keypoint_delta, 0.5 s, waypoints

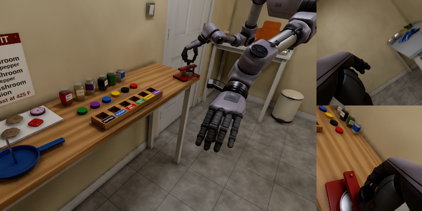R 232 402 1274, 0 100 -1, -99 0 15, 30, tips 14 24 124, 22 69 126, 5 69 126, -12 62 121, -31 63 109. L 152 323 387, -23 88 -43, 48 48 74, 96, tips 15 12 123, 26 -105 124, 5 -106 125, -16 -106 122, -40 -102 103. Base. Camera 1383, 4 51 86, 100 -8 0

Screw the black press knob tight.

R499500500462500476538500528t502516496i499489497m500494498r500500500l500500500 L499500500 B500500500
